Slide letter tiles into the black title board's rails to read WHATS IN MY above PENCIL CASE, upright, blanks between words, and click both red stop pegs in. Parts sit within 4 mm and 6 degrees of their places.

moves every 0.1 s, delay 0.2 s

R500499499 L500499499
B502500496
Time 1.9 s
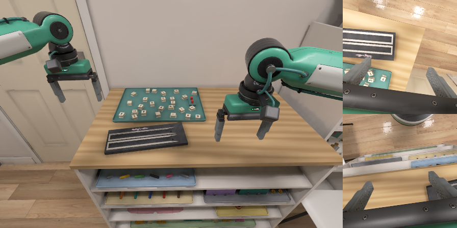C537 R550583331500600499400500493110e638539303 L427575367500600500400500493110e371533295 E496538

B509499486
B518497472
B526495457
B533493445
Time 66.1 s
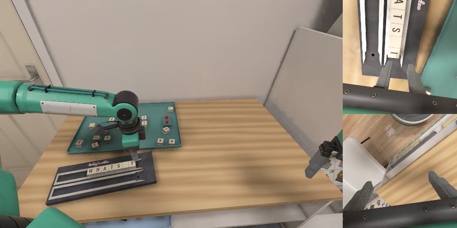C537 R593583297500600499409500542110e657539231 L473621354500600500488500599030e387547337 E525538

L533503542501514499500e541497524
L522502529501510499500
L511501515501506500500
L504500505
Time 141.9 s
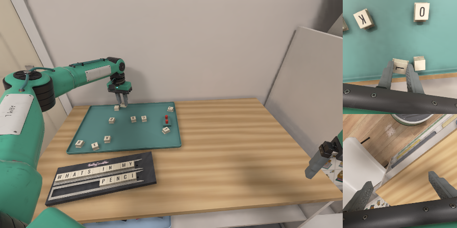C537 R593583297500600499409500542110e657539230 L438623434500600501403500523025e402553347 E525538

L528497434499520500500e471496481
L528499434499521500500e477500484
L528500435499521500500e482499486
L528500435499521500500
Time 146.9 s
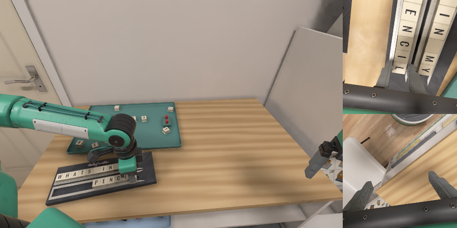C537 R593583297500600499409500542110e657539231 L469629332500600500477500597030e378554330 E525538

L489478525500490500500
L483487541500484500500
L479495553500479500500
L476499559501478500500
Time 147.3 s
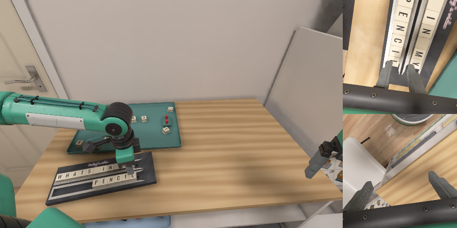C537 R593583297500600499409500542110e657539231 L465621342500600500465500594030e374553326 E525538

L477500558501478500500
L476499558500477500500e505495504
L477499558500477501500e507495508
L477498559501477501500e509497510
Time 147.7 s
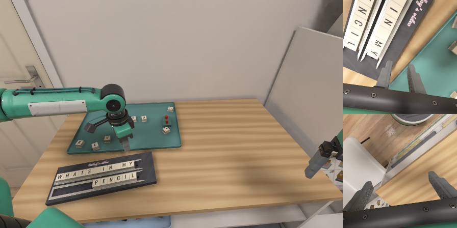C537 R593583297500600499409500542110e657539231 L455621366501600499437501578030e373553324 E525538

L477500557501478500500e511498512
L477499558501478500500
L477499558501478500500
L477500557501478501500
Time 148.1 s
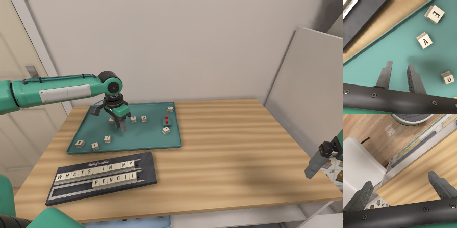C537 R593583297500600499409500542110e657539230 L446621388501600499417501556030e377553328 E525538

L478499558501477501500
L478500558501477501500e531498525
L478501558501478500500e536498527
L478502558501478500500
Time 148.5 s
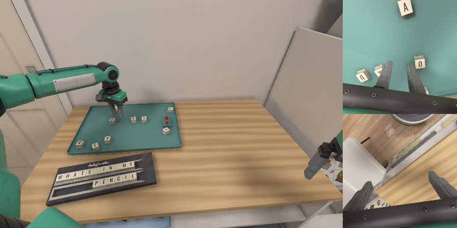C537 R593583297500600499409500542110e657540230 L436621412500600499404500527030e387552337 E525538

L480503552501480500500
L485504539501484501500
L491503524501490501500
L497500510
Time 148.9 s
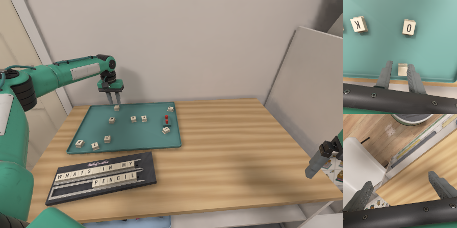C537 R593583297500600499409500542110e657539230 L426622436501600499400501495030e403554347 E525538

hold
L501499499
hold
hold
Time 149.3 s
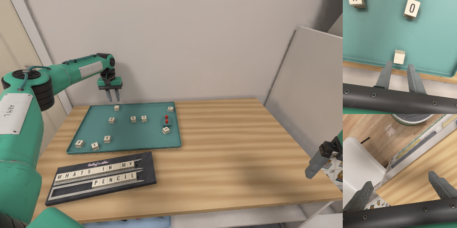C537 R593583297500600499409500542110e657539230 L425622439500600500400500491030e406555349 E525538

hold
hold
L501498497
L501497497
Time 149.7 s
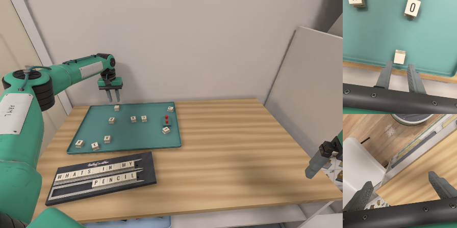C537 R593583297500600499409500542110e657539230 L425623440500600500400500491030e406555349 E525538

hold
hold
hold
L501506499
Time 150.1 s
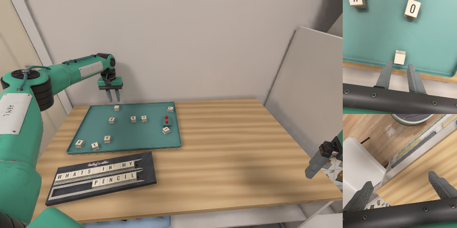C537 R593583297500600499409500542110e657539230 L425622439500600500400500491030e406555349 E525538

L501513499
L500520499500499500500
L500521499
L500518499
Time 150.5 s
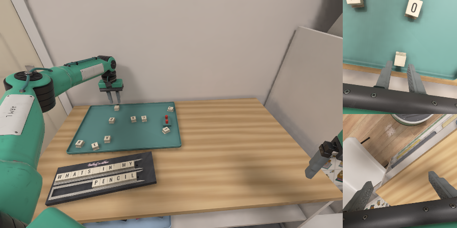C537 R593583297500600499409500542110e657539230 L425627439500600500400500491030e407557349 E525538

L501512498
L500505498
hold
hold
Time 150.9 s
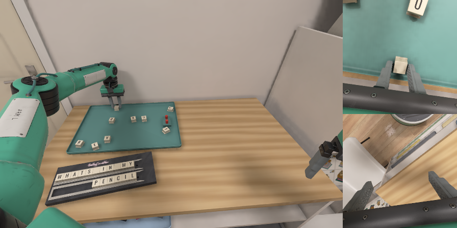C537 R593583297500600499409500542110e657539230 L425634439500600500400500490030e408560349 E525538

hold
L501498499501500500470
hold
L500498498500500500500
hold
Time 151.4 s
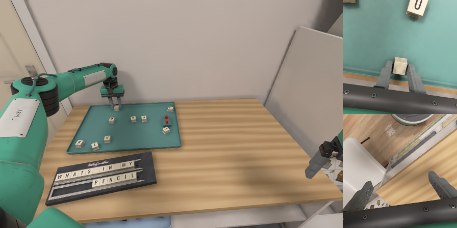C537 R593583297500600499409500542110e657539230 L425633440500600501400500490023e407560349 E525538

L501497499
L501487499e503493502
L501476497e500486499
L504470489e490484495
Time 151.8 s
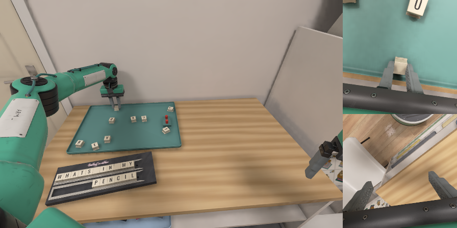C537 R593583297500600499409500542110e657539230 L425633440500600500400500490023e407559349 E525538

L511472478
L519481462500499500500
L526491449500498500500
L530496442500497500500
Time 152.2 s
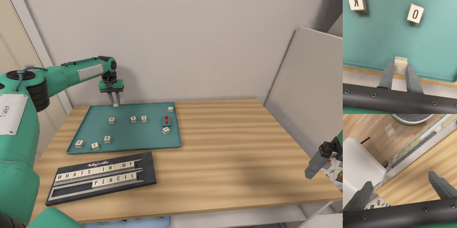C537 R593583297500600499409500542110e657539230 L428623434500600501400500490023e398553344 E525538

L532498440e475496482
L531499440499498500500e481495485
L531499440498498500500
L531499441499498499500
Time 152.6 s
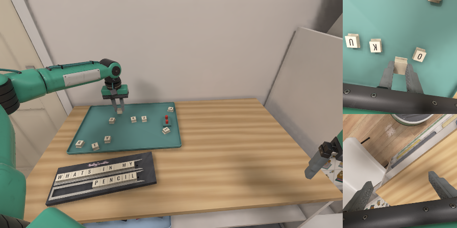C537 R593583297500600499409500542110e657539230 L441621411500600501401500487023e385550335 E525538

L531500442499498499500
L531500441499498500500
L531500441499498500500e499499499
L531500441499498500500e501496501
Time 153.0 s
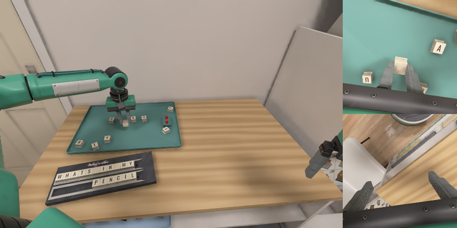C537 R593583297500600499409500542110e657539230 L455621384500600501401500484023e380551331 E525538

L531500441499498500500
L531501441499498500500
L532501441499498499500
L532502441499498499500
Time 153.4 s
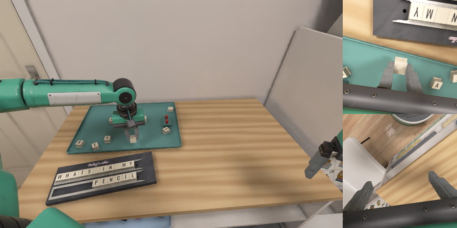C537 R593583297500600499409500542110e657539231 L467621363499600501402500481023e382550332 E525538

L530503444499498500500e524494519
L524504455500498500500
L516503469
L508502484
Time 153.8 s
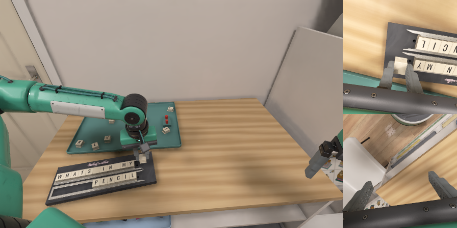C537 R593582297500600499409500542110e657539231 L479622340500600501402500478023e390548339 E525538

hold
hold
L500499499
L500501499
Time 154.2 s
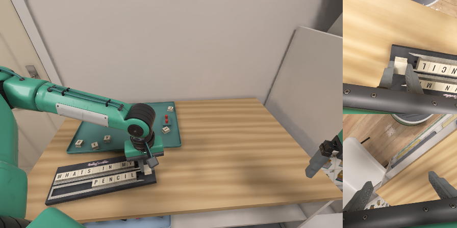C537 R593582297500600499409500542110e657539231 L482623335500600501403500478023e392548340 E525538

L500507499
L499513499
L497515498
L495513498
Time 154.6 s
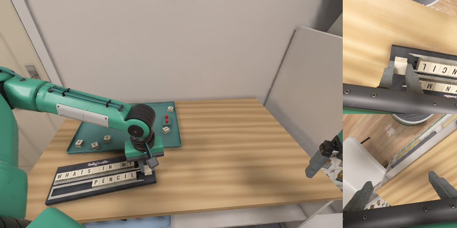C537 R593582297500600499409500542110e657539231 L482625335500600500403500478023e392549341 E525538

L491508497
L487504496
L482501495
L478501495
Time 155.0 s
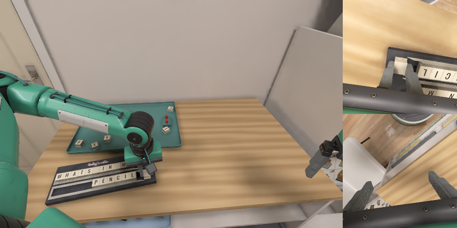C537 R593582297500600499409500542110e657539230 L479630334500600500403500478023e389552339 E525538

L476500494
L479499494e482501484
L487499496
hold
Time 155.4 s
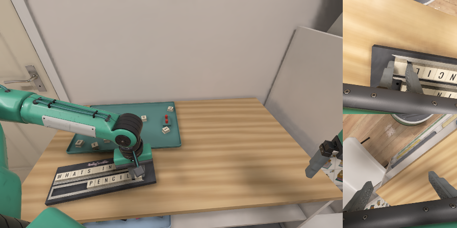C537 R593582297500600499409500542110e657539231 L471630332500600501403501478023e380553331 E525538

L500500499
hold
L500499499500499500510
L500499499500499500509
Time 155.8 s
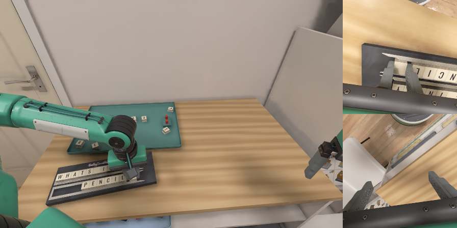C537 R593583297500600499409500542110e657539231 L469631332500600500402500478023e379554331 E525538

hold
hold
L500498499
L499492499
L500484501500501500500
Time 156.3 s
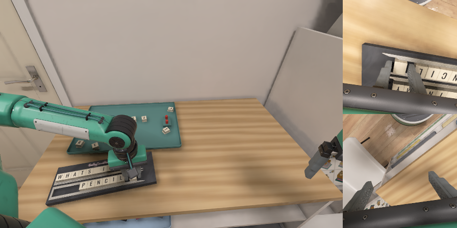C537 R593583297500600499409500542110e657539231 L469630332500600500403500477032e379554331 E525538

L503477510500502500500
L507476522500503500500
L513482540500505500500
L517490555500506500500e524490519
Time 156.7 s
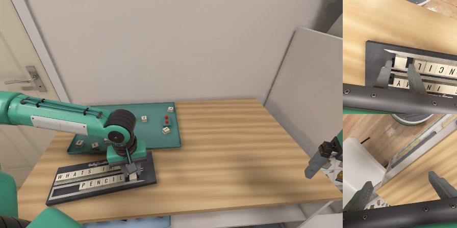C537 R593583297500600499409500542110e657539231 L470624335500600500402500479032e379551331 E525538

L520496563500507500500e527491522
L520498564500508500500e532491523
L520500563500508500500
L520499564501508500500
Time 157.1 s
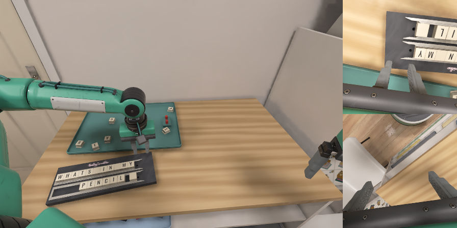C537 R593583297500600499409500542110e657539231 L477620357500600499401500488032e389548339 E525538

L520500564501508500500
L520499564501508500500e540498521
L520500565501508500500e543499520
L520499564501508499500e545504519
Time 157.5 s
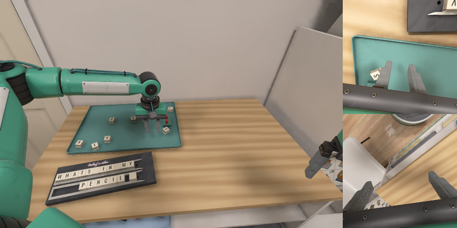C537 R593583297500600499409500542110e657539230 L485620384500600499400500499032e405547348 E525538

L520500564501508499500e551508519
L519501564501508500500e556511517
L519503561502508500500e562513516
L518503559502507500500e567516512
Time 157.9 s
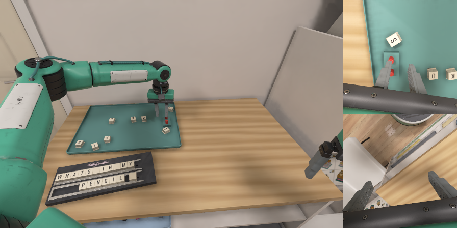C537 R593583297500600499409500542110e657539230 L493620411500600499401501511032e425549355 E525538

L515503547502506500500e562515507
L510504533501504500500
L505502517
L501501506
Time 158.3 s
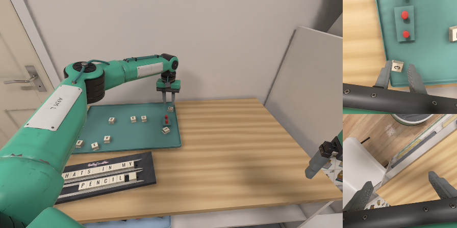C537 R593583296500600499409500542110e657539230 L499621434500600499402501520032e448555358 E525538

hold
L498500499
hold
hold
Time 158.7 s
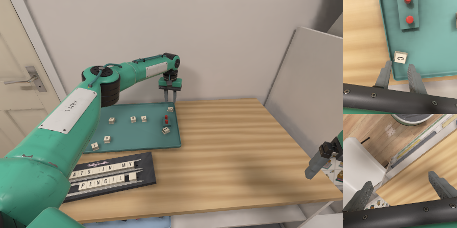C537 R593583296500600499409500542110e657539230 L500622437500600500402501521032e451556358 E525538

hold
L498500498
hold
hold
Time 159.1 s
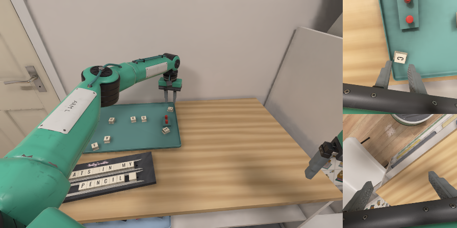C537 R593583296500600499409500542110e657539230 L500622437500600500402500521032e451556358 E525538

hold
L499505499500501500500
L499513499
L499520499500501500500
L500521499
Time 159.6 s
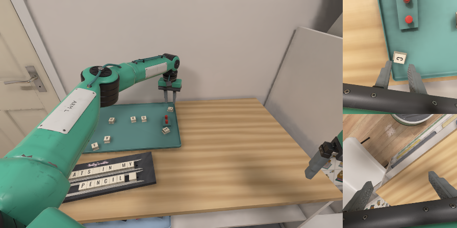C537 R593583296500600499409500542110e657539230 L500624437500600500402500522032e451558358 E525538

L500517498501501500500
L500512498
L499505498
L499501498500500500500
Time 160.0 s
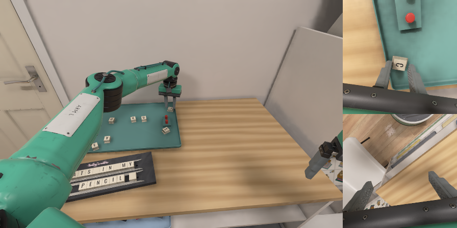C537 R593583296500600499409500542110e657539230 L500632437500600500403500523032e452562358 E525538

hold
hold
L499500499500500500468
hold
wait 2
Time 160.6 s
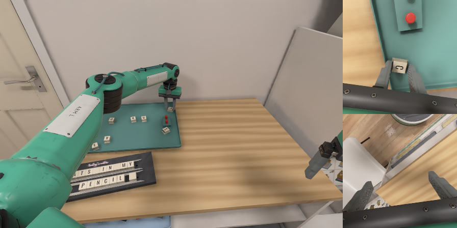C537 R593583297500600499409500542110e657539230 L500633437500600500403500523032e452562358 E525538

hold
hold
L499494498
L499482498
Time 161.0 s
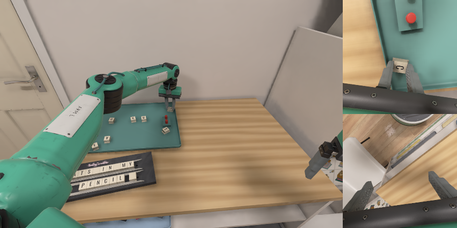C537 R593583297500600499409500542110e657539230 L500633437500600500403500523025e452562358 E525538

L498472494500502500500
L496470484500505500500e481479500
L493477468500509500500
L490485452500514500500
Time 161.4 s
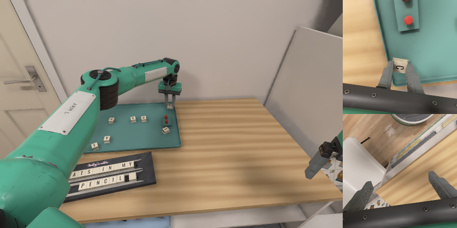C537 R593583296500600499409500542110e657539230 L499624434500600500403500526025e446556358 E525538

L488493442499518500500
L488498438499519500500e452491490
L488499436499520500500
L488499435499520500500
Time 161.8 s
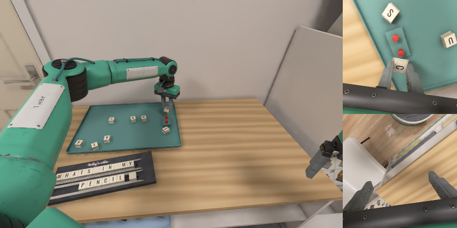C537 R593582297500600499409500542110e657539230 L496621413500600501412499548025e424549355 E525538

L488499435499520500500e464498487
L488499436499520500500e469496487
L488499436499520500500
L487499435499520500500
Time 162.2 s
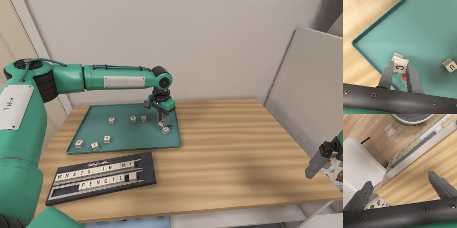C537 R593583297500600499409500542110e657539230 L491621386500600501429499571025e408547349 E525538

L487500435499520501500
L488501436499520501500e479501489
L489502436499520500500e483501490
L489502436499520500500e485501491
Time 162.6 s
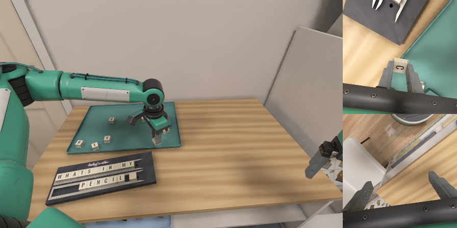C537 R593583297500600499409500542110e657539230 L486621360500600501452499588025e397548343 E525538

L489503443499517500500e489503493
L491503457500513500500e493503495
L495503473499508500500
hold
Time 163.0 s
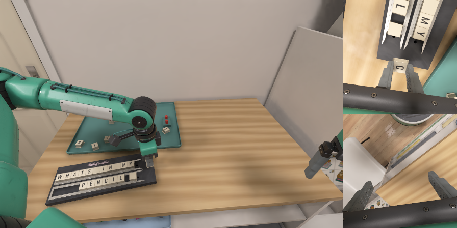C537 R593583297500600499409500542110e657539231 L482622338500600501474499597025e391549340 E525538

L500500497500501500500
hold
hold
L499506499
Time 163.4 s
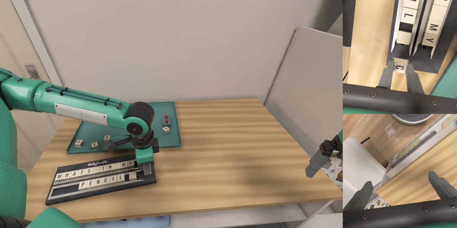C537 R593582297500600499409500542110e657539231 L482622335500600500477500597025e391549340 E525538

L499514498500501500500
L497516498
L495513498
L491508497
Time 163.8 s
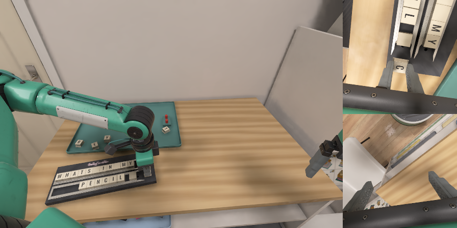C537 R593582297500600499409500542110e657539231 L481627335500600500478500598025e391551340 E525538

L487504496
L482502495
L478502495
L476501495500500501500
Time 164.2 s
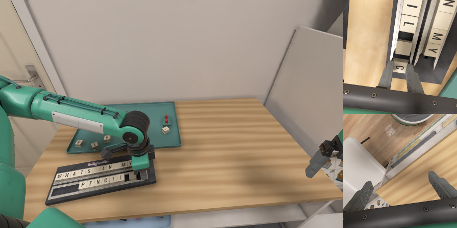C537 R593582297500600499409500542110e657539231 L476629333501600500478500598025e386553337 E525538

L478500495
L486500496
hold
hold
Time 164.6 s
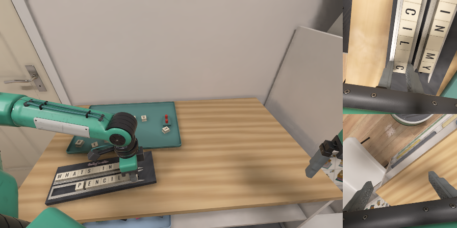C537 R593582297500600499409500542110e657539231 L469629332500600500478500598025e378554330 E525538

hold
L500500500500500500510
L500500499500500500507
hold
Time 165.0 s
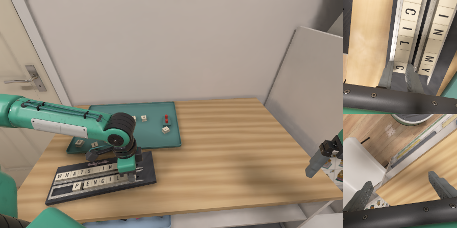C537 R593582297500600499409500542110e657539231 L468629332500600500478500598026e378554330 E525538

hold
L500494499
L500487500e501493500
L498481502501496500500
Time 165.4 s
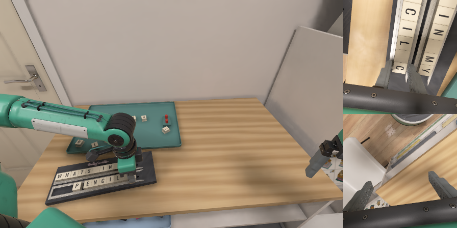C537 R593582297500600499409500542110e657539231 L468628332500600500478500598032e378554329 E525538

L495478505500488500500
L490482511500477500500
L485490520500464500500
L480497524500455500500
